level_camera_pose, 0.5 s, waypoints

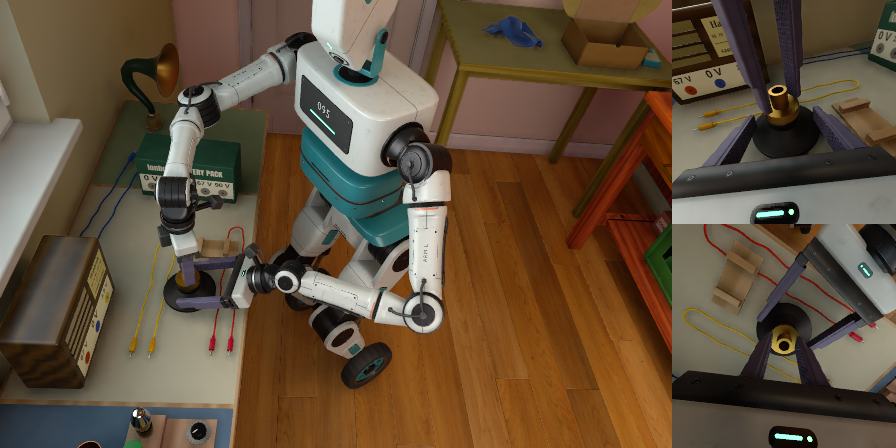R -240 1006 743, 0 100 0, 41 0 -91, 40. L -235 1052 743, -91 40 14, 15 1 99, 100. Base. Camera 1081, 8 73 68, 99 -11 0
R440752436500600500541500409040 L441763436409540514515501599100 B500500500

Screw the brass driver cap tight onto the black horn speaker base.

R440752436500600500577500436015 L441766436410542514515500599100
